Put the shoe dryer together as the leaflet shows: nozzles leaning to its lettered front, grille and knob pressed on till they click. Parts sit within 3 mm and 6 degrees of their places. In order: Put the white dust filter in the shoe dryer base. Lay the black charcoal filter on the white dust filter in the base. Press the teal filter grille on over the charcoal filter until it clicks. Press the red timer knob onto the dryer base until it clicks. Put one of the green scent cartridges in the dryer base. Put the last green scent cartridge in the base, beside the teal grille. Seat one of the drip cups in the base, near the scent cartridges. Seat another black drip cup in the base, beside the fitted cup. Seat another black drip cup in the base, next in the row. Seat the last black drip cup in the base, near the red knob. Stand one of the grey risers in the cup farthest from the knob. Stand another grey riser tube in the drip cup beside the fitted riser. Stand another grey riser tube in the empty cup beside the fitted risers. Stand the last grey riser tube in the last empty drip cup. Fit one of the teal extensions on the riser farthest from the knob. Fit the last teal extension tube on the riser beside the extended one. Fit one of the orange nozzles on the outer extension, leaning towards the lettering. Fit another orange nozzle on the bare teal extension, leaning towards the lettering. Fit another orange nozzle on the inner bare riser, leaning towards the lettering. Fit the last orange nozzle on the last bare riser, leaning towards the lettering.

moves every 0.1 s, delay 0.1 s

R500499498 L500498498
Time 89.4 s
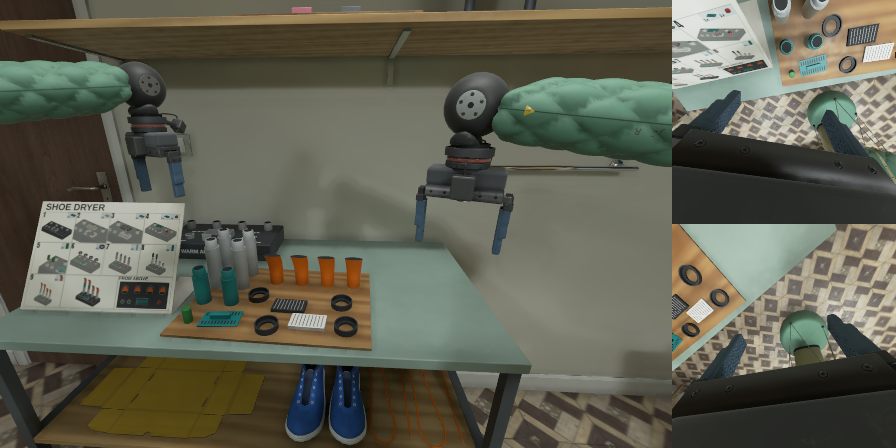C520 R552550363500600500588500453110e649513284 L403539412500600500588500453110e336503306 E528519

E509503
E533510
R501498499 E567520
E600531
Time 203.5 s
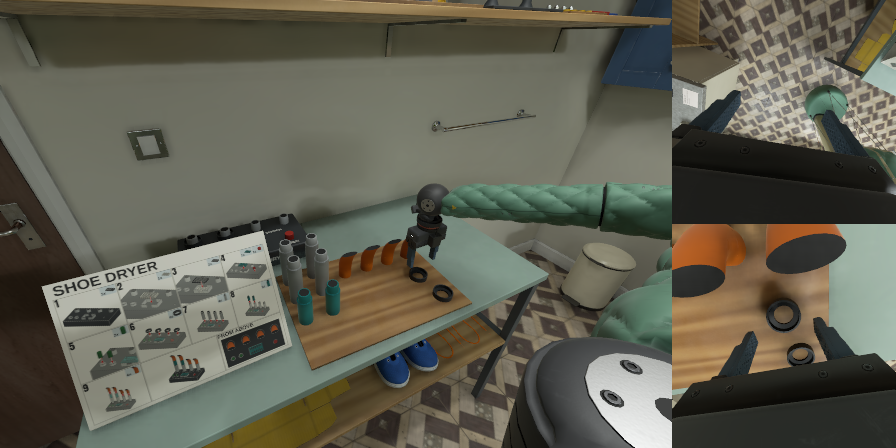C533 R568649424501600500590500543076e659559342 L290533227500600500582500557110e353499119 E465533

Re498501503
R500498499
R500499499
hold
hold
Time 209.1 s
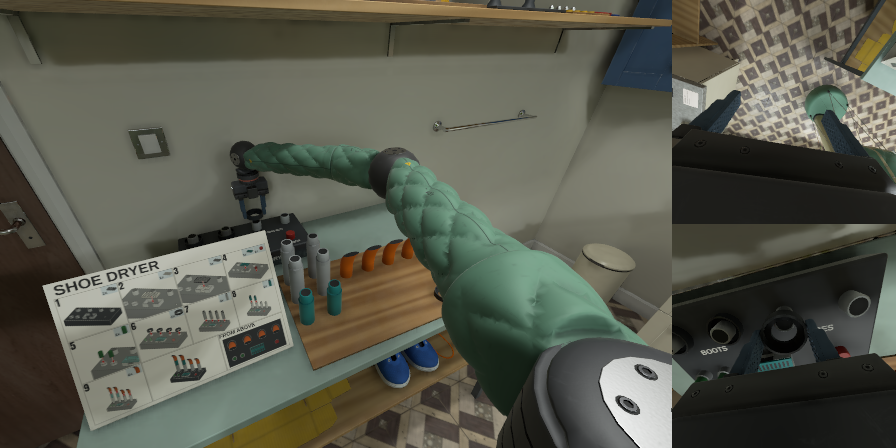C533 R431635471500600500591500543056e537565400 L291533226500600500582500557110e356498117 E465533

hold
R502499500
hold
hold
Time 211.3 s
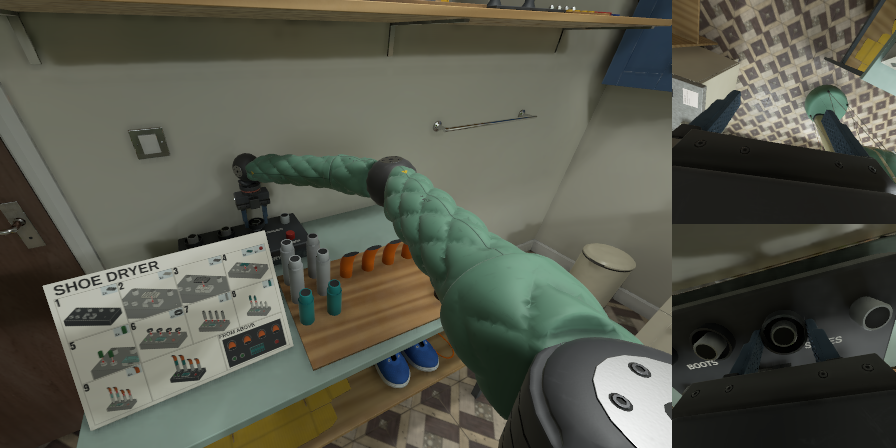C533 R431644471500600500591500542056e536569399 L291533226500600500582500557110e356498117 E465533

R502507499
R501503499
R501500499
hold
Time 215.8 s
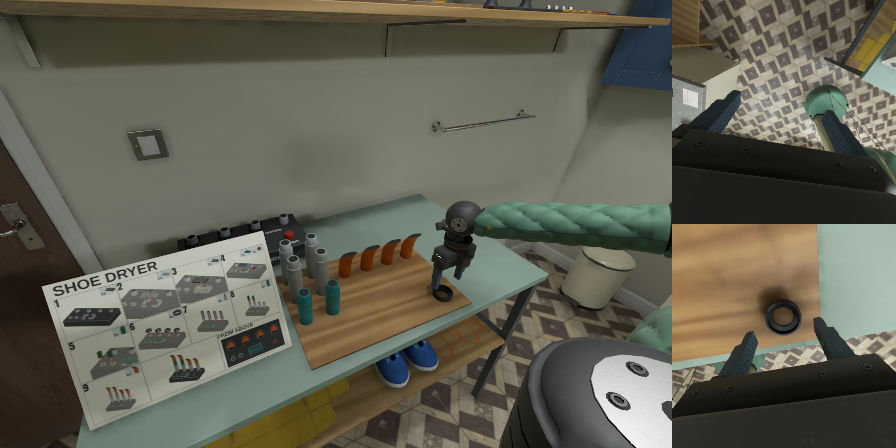C533 R582650404500600500590500543076e670557322 L290533227500600500582500557110e353499119 E465533

hold
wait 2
R499499499
R498499499
hold
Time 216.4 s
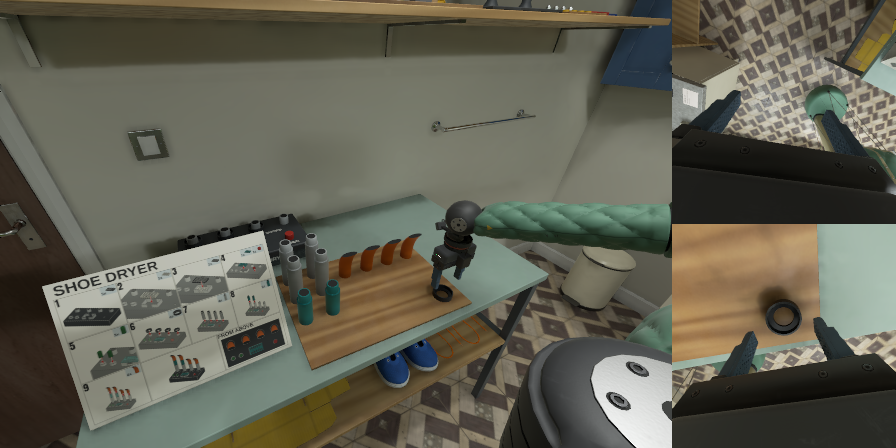C533 R582650404500600500590500543076e670557322 L290533227500600500582500557110e353499119 E465533

hold
R501509499
R502519499
R502522500e496503510
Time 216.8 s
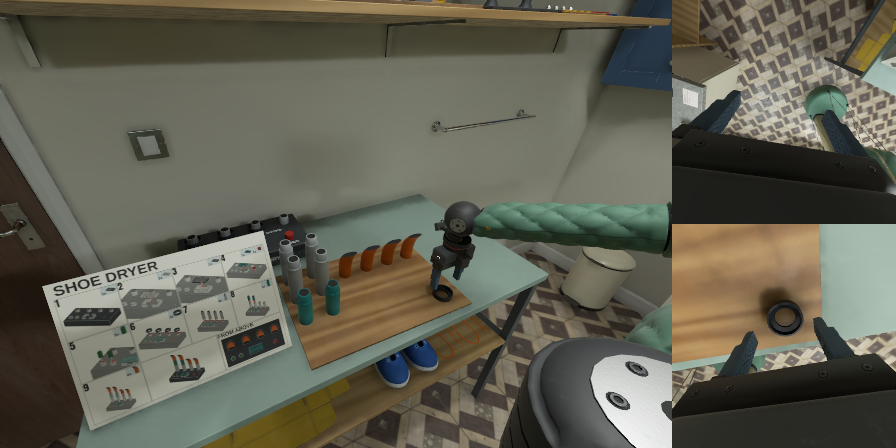C533 R581653404500600500590500543076e669557324 L290533227500600500582500557110e353499120 E465533

R501521500e495503510
R500517499e496502510
R500510499e497501508
R500504499e498501505
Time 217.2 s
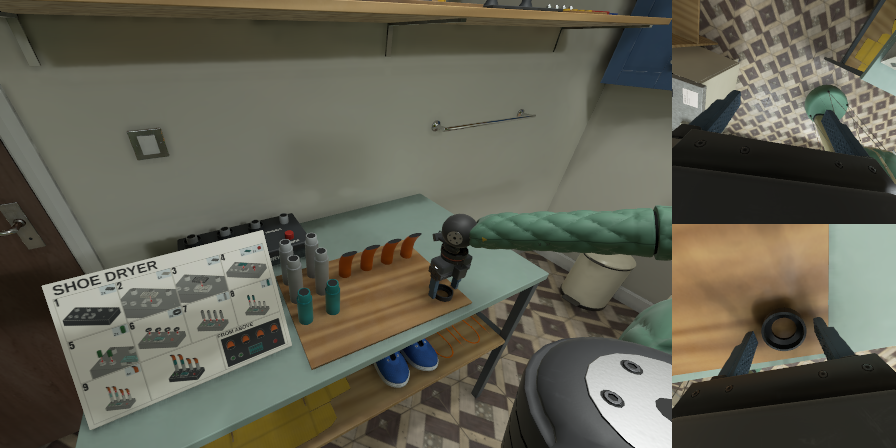C533 R581662404500600500590500543076e668558326 L290533227500600500582500557110e353498119 E465533

Re499501504
hold
R501499499500500500470
hold
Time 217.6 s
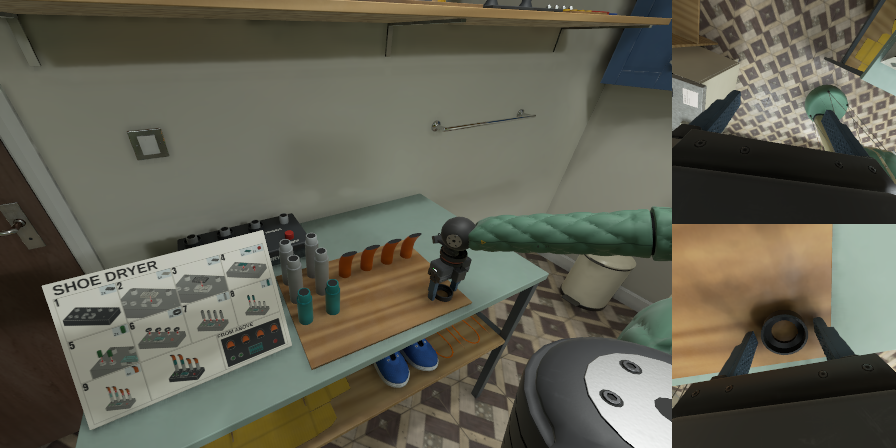C533 R581662404500600500590500543076e668558327 L290533227500600500582500557110e353498119 E465533

hold
hold
hold
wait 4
R500494499
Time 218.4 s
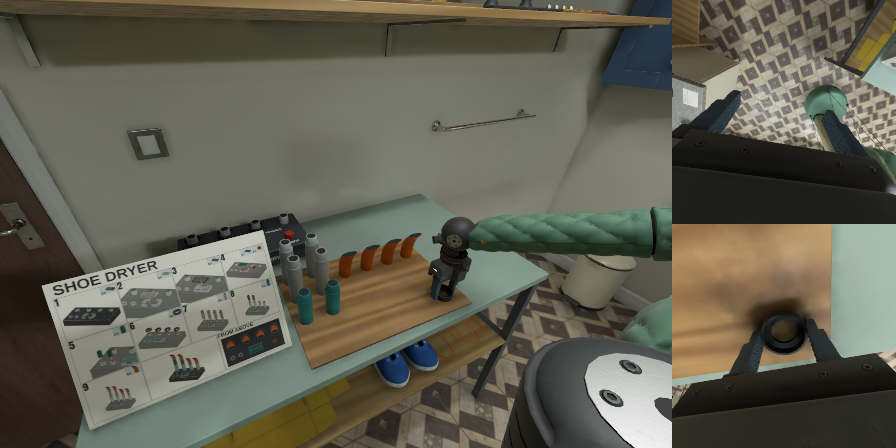C533 R582662404500600500590500543057e668558326 L290533227500600500582500557110e353498119 E465533

R500488499
R499478500
R496468502
R486458508e497504505 Le497499503
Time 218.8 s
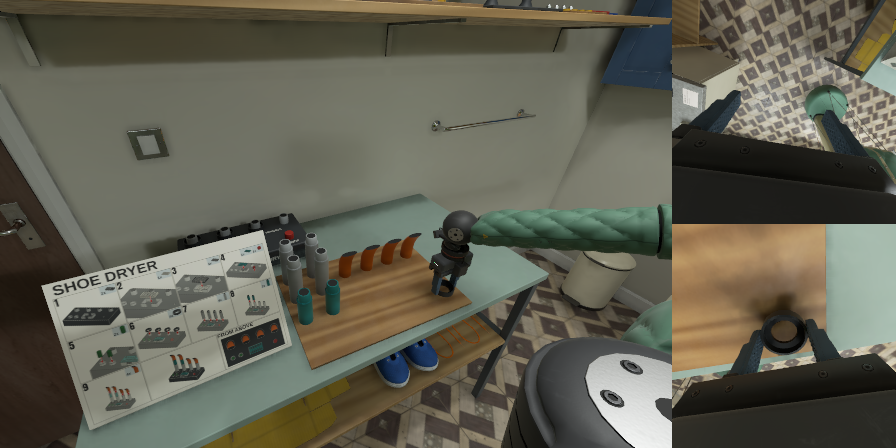C533 R581654404500600500590500543057e669557324 L290533227500600500582500557110e353498119 E465533

R474452515
R463456522
R455465526
R448472530
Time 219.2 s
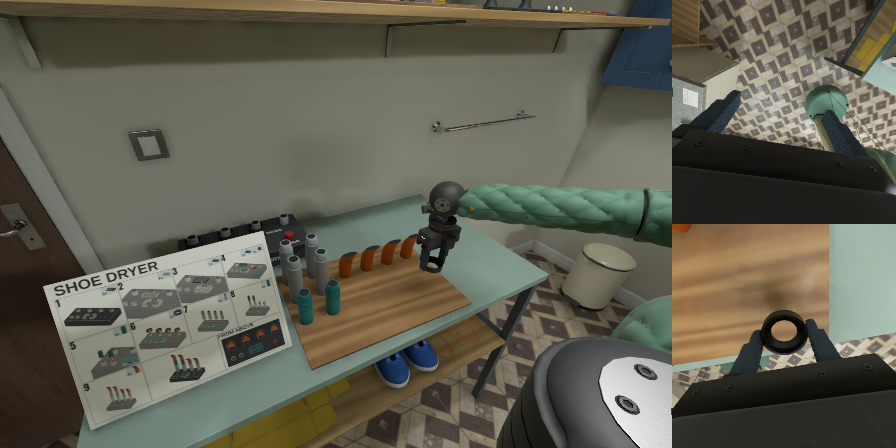C533 R566636414500600500590500543057e663559336 L290533227500600500582500557110e352499120 E465533

R446479532
R446485532
R445488532
R444492533e451498551
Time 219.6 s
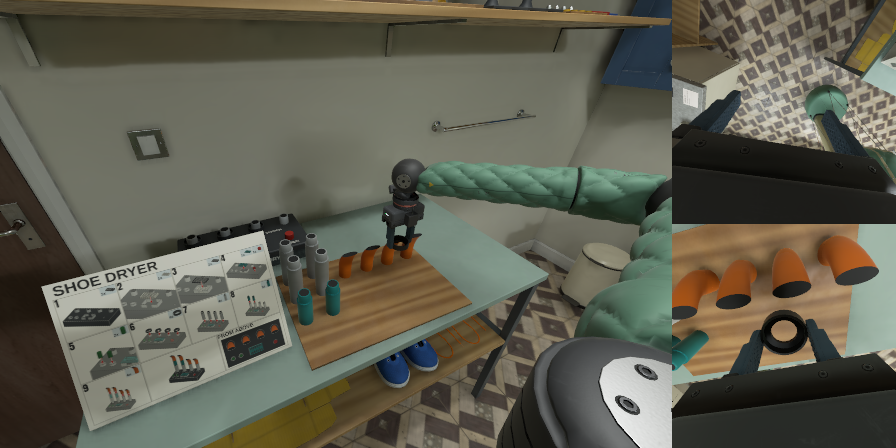C533 R543630428500600499590500543057e646559357 L290533227500600500582500557110e353499119 E465533

R444495533e449496548
R443496533e446497546
R446498532e445500541
R444496533e441500539
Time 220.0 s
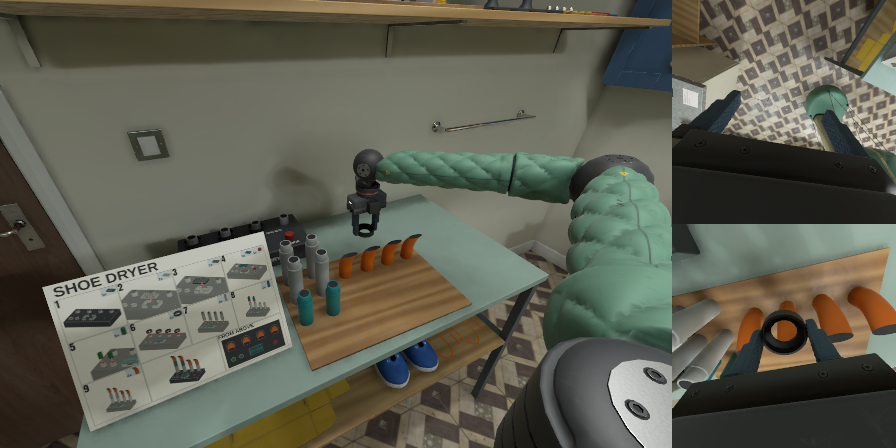C533 R522629441500600499590500543057e631558372 L290534226500600500582500557110e353499118 E465533

R444496534e440499536
R446498532
R445498532
R445499533
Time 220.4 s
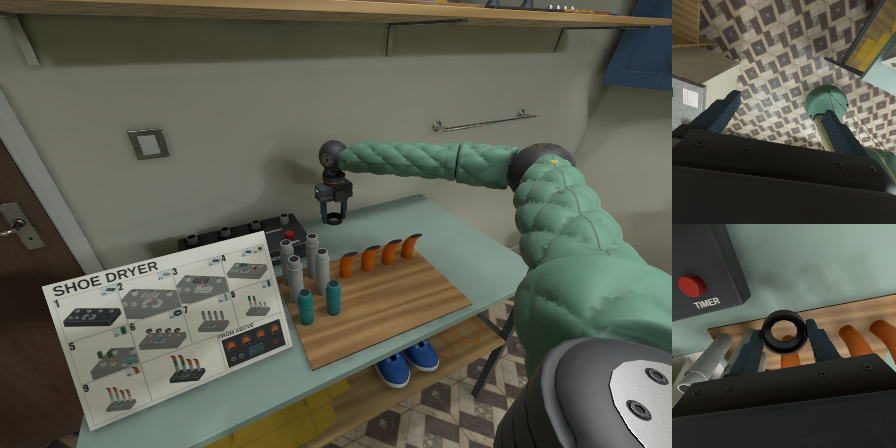C533 R498628455500600499590500543057e607558387 L290534226500600500582500557110e354499118 E465533

R445500534
R447502533e429503520
R448503532
R451504530
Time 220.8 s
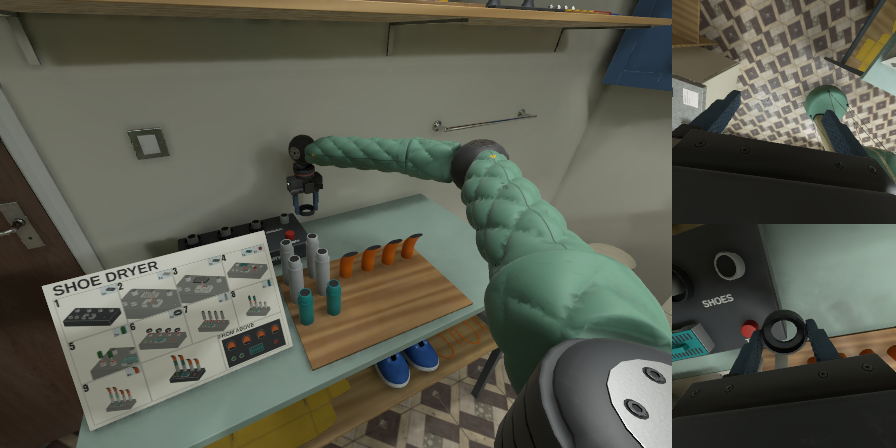C533 R474628470500600499590500543057e581559396 L290533226500600500582500557110e354499118 E465533

R460506525
R469509520
R479512515
R490513508
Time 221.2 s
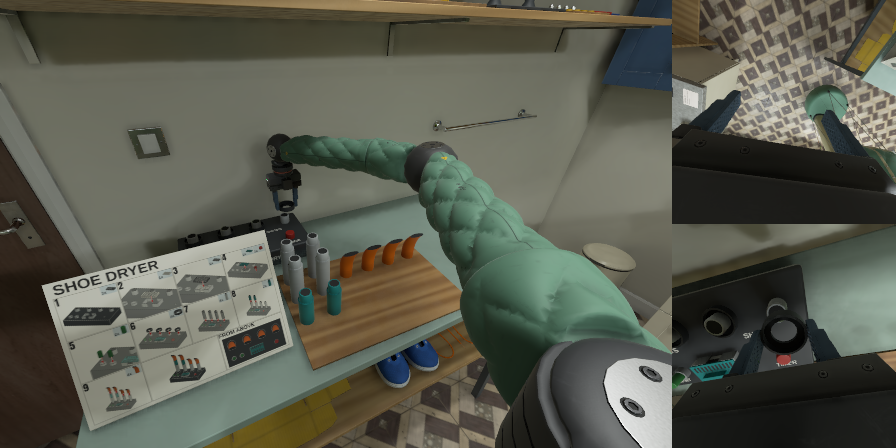C533 R456632481500600499590500543057e554562400 L291533226500600500582500557110e355499117 E465533

R498512503
R502507501
hold
hold
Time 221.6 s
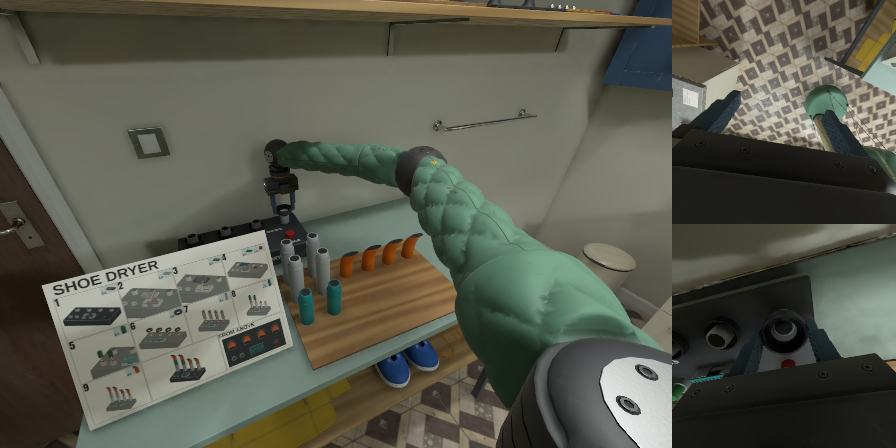C533 R455636482500600500590500543057e551564400 L291533226500600500582500557110e355499117 E465533

hold
hold
hold
R504499499
hold
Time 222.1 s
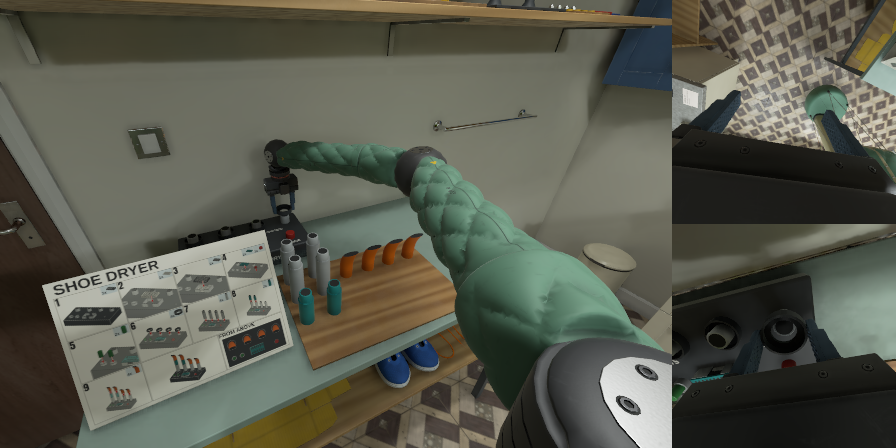C533 R455636482500600500590500543057e552564400 L291533226500600500582500557110e355499117 E465533

hold
hold
hold
R500502499
R499506499
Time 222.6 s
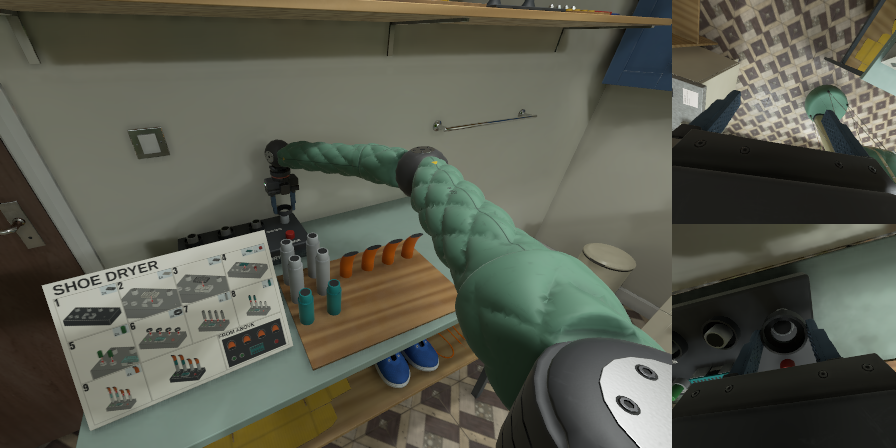C533 R456636482500600500590500543057e552564400 L291533226500600500582500557110e355499117 E465533

R500509499
R501509499
R502509500
R502509500
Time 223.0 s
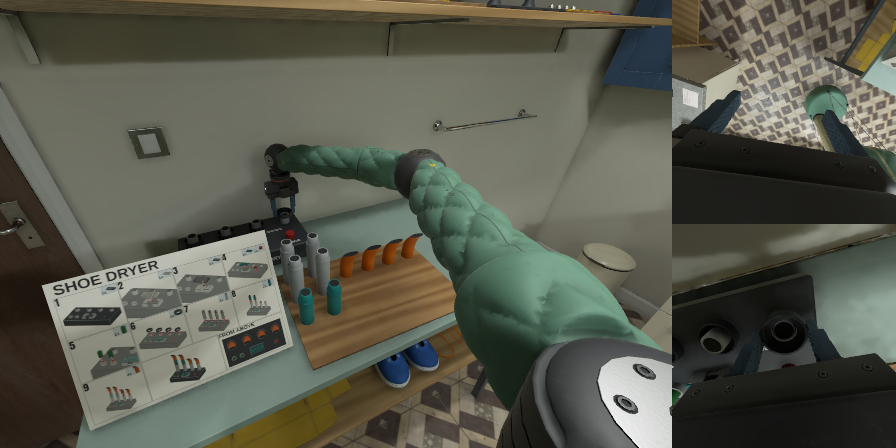C533 R455640482500600500590500543057e551566400 L291533226500600500582500557110e355499117 E465533

R501509499
R501509499
R501508500
R501507500
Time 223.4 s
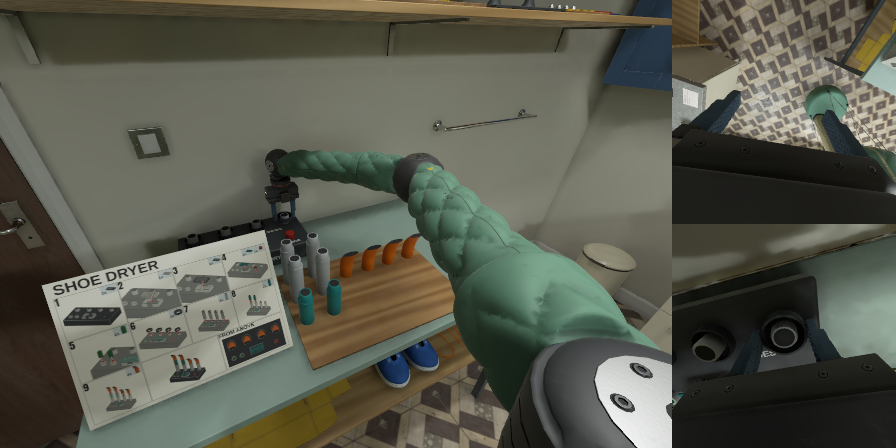C533 R455645482500600500590500543057e550568400 L291533226500600500582500557110e355499117 E465533

R501504499
hold
hold
R502499499500500500513
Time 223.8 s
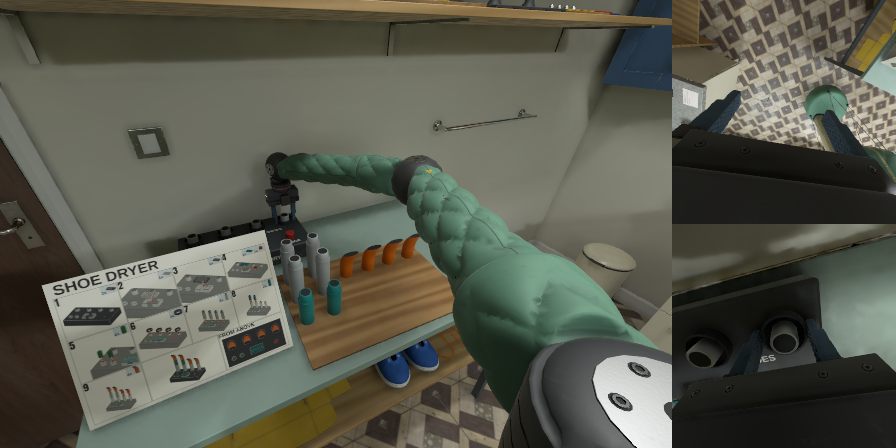C533 R455647482500600500590500543057e550569400 L291533226500600500582500557110e355499117 E465533

hold
hold
R501498500
R501497500
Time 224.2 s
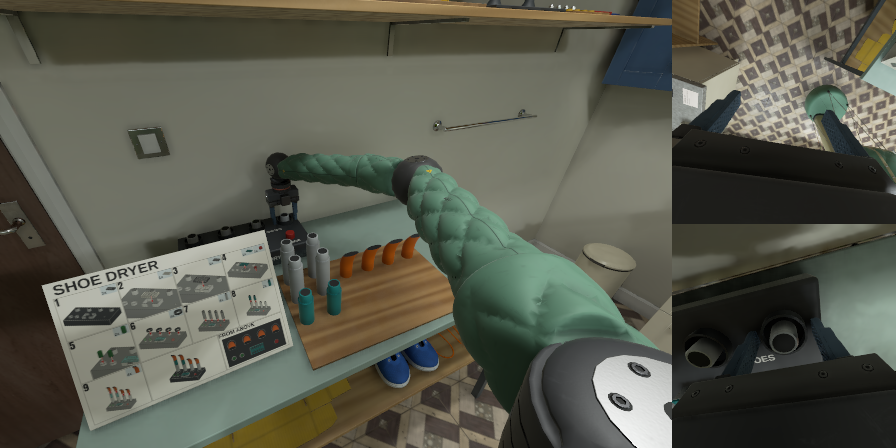C533 R455647482500600500590500543070e550569400 L291533226500600500582500557110e355499117 E465533

R501488499
R502477497
R504466486e508485500
R507459472501500500489e521480500
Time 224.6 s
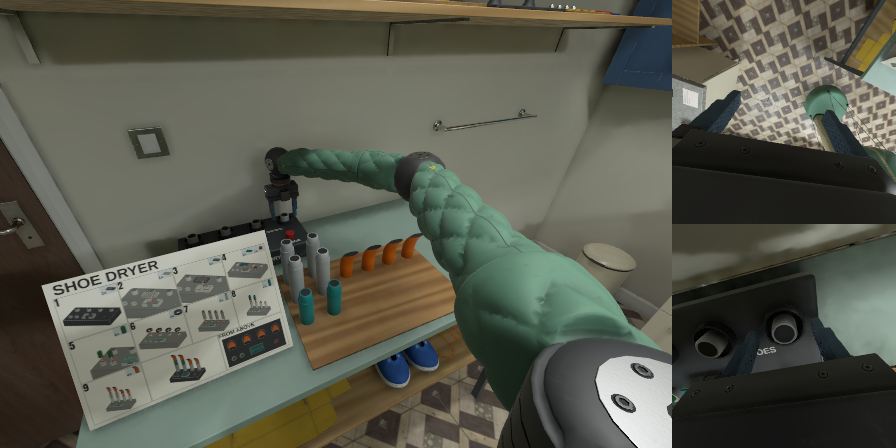C533 R455641481500600500590500543070e551567400 L291533226500600500582500557110e355499117 E465533

R510459457501501501500e534479498
R512465446502500501500e538485497
R513470440502500501500e538488495
R513476440502500502500
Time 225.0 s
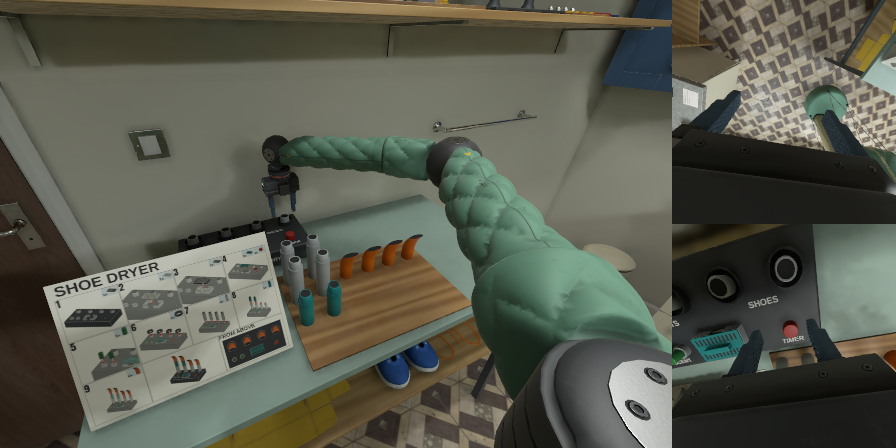C533 R459624458499600504591499542059e572556398 L291534226500600500582500557110e355499117 E465533

R512477439502500502500
R512481439502500502500
R512484442
R511489449501500501500e517496495
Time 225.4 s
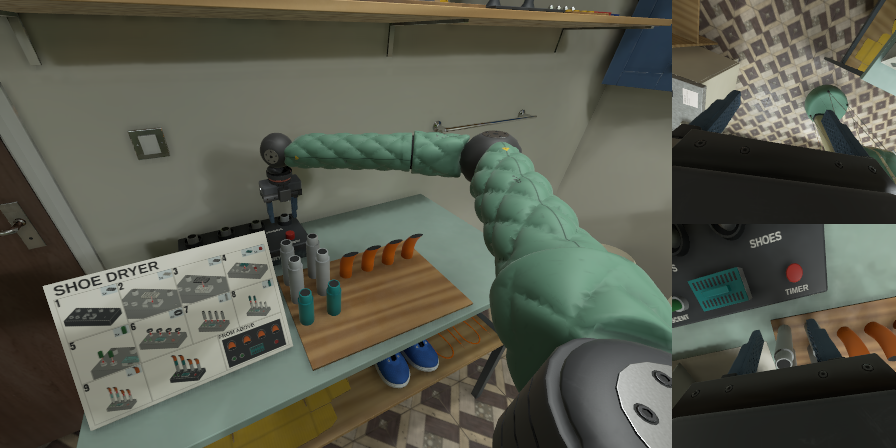C533 R463616433496600508591500542059e588554395 L291534226501600500582500557110e354499118 E465533

R509498458e510499497
R507506469500500500500e505503498
R505512483e500505500 Le497497507
R503512494
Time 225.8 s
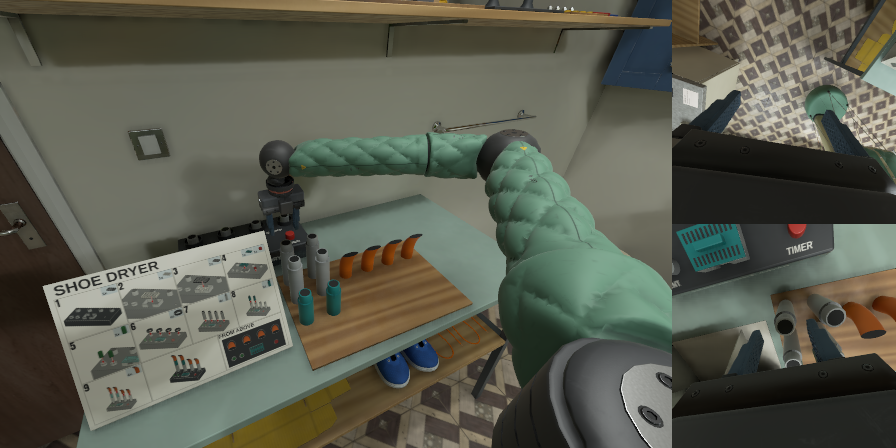C533 R466617420496599509591499542059e592553393 L290533226501600500582499557110e354499119 E465533

R501505499
hold
R501498499
hold
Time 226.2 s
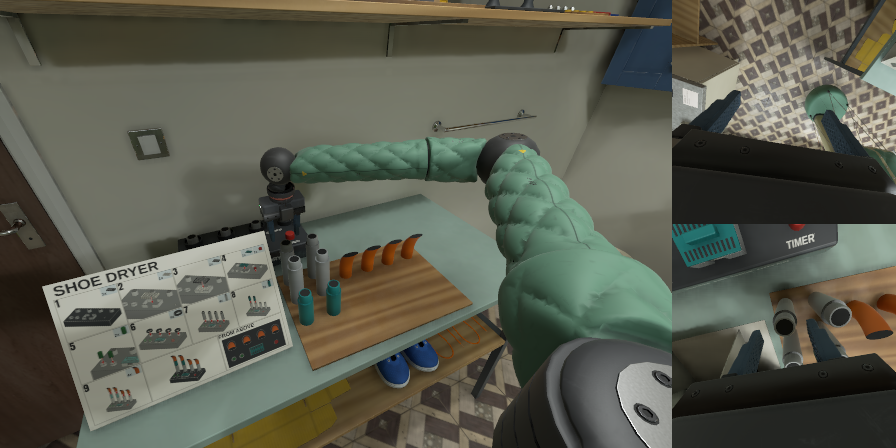C533 R466620419496600509591500542059e593554393 L290534226500600500582500557110e354499118 E465533

hold
hold
R501507500
R502516500
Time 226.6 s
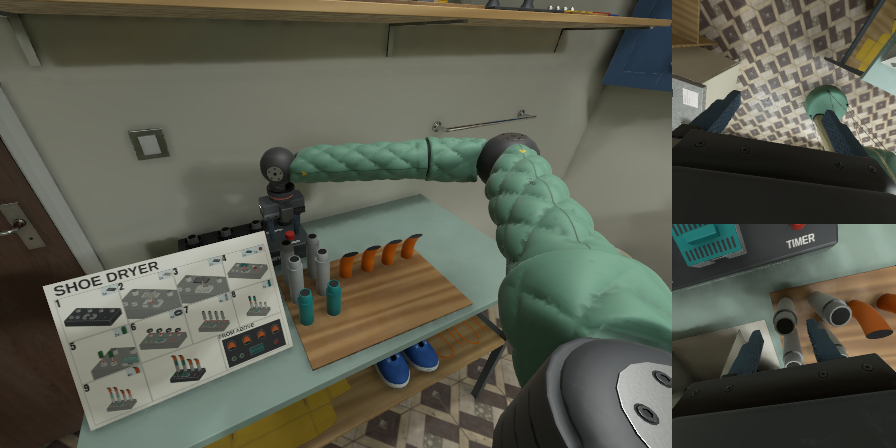C533 R466620419496600509591500542059e593554393 L290534226500600500582500557110e354499118 E465533

R502525500
R502530500500500501500
R501532500
R501529499
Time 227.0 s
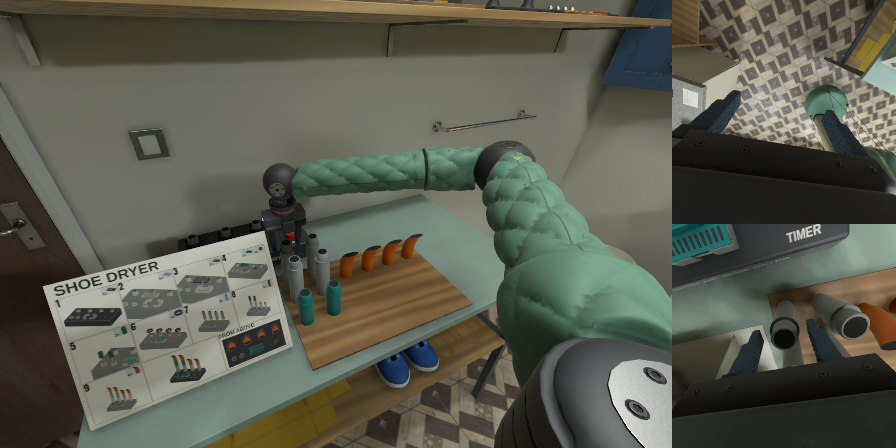C533 R466632419496600509591500542059e592558393 L290534226500600500582500557110e355499118 E465533

R501522499
R502516500e493505502
R502511500
R501506500
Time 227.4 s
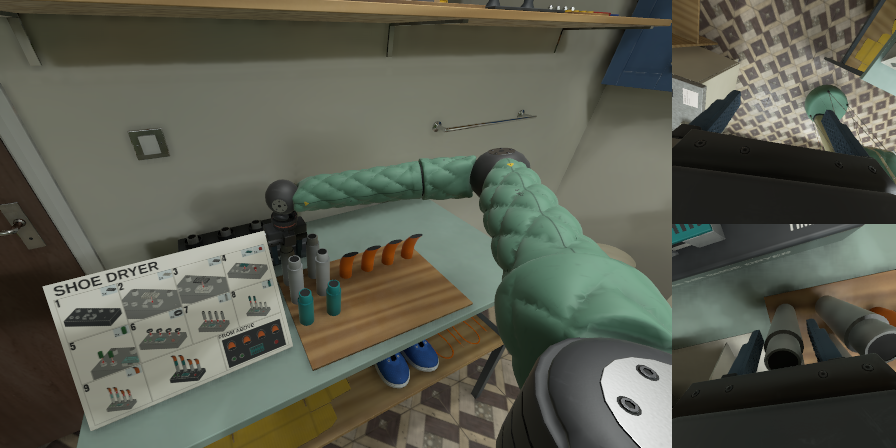C533 R466642419496600509591500542059e591562393 L290534226500600500582500557110e355499118 E465533

R501504499
hold
R502499500
R502498500500500500470
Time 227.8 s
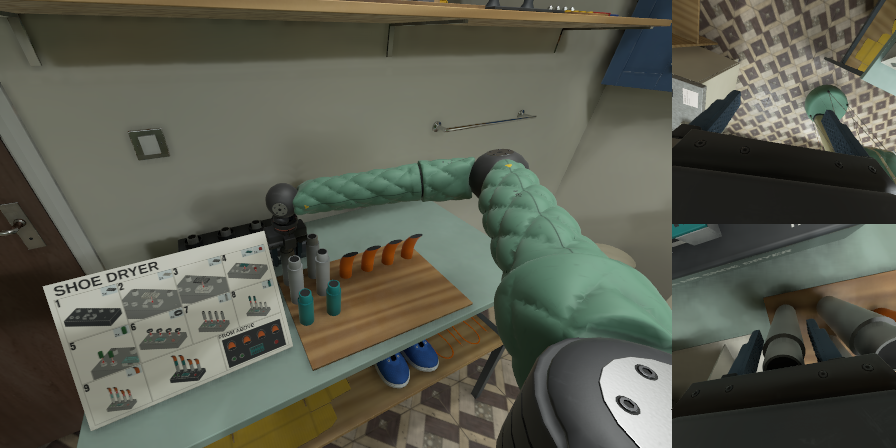C533 R466643419496600509591500542059e591563393 L290534226500600500582500557110e354499118 E465533

R501499500
hold
hold
hold
